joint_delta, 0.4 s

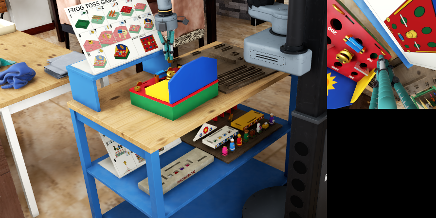R joints 12 -38 49 89 -13 50 -80, 590 151 151, -1 0 -100, 100 5 -1, 10. Torso joints 854. Base. Camera -753 1335 816, 68 -57 -46, -67 -74 -8

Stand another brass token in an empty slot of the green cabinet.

R469509571451511465523490
